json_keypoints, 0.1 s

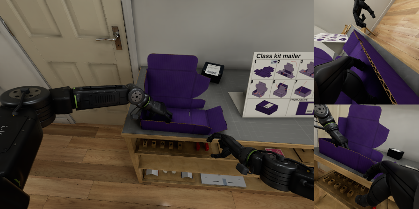R 398 -177 31, 14 52 -84, 96 12 23, 44, tips 13 11 105, 20 67 105, 5 68 105, -8 34 56, -18 33 50. L 533 39 13, 20 -2 -98, -3 100 -2, 81, tips 13 10 103, 20 -90 104, 5 -88 106, -9 -34 55, -18 -32 50. Base. Head 6 46. Camera 129 8 530, 69 7 -72, 11 -99 0
{"right": {"points": [381.9, -239.6, 132.4, 367.4, -181.0, 23.9, 428.9, -173.1, 38.7], "thumb": [12.7, 11.2, 104.6], "index": [19.5, 67.3, 105.2], "middle": [5.2, 67.6, 105.3], "ring": [-8.3, 33.6, 55.5], "little": [-18.2, 32.6, 50.0]}, "left": {"points": [509.4, 41.3, 130.2, 531.8, 89.3, 11.3, 534.7, -11.2, 13.8], "thumb": [12.9, 9.8, 103.1], "index": [19.9, -89.6, 103.7], "middle": [5.1, -88.5, 105.6], "ring": [-8.5, -33.9, 55.5], "little": [-18.2, -32.5, 49.6]}, "base": [0.0, 0.0, 0.000], "head": [0.105, 0.803]}

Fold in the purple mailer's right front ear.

{"right": {"points": [421.6, -233.7, 125.7, 410.3, -173.5, 17.6, 471.8, -166.4, 34.2], "thumb": [12.7, 10.5, 104.6], "index": [19.5, 66.8, 105.2], "middle": [5.9, 67.9, 105.3], "ring": [-8.3, 33.8, 56.3], "little": [-17.2, 32.3, 49.7]}, "left": {"points": [509.9, 39.9, 118.0, 531.0, 84.3, -0.7, 533.3, -7.0, 0.8], "thumb": [17.9, 0.5, 105.2], "index": [20.0, -90.4, 103.7], "middle": [8.1, -90.9, 105.6], "ring": [-8.6, -33.8, 55.5], "little": [-18.0, -32.5, 49.6]}}
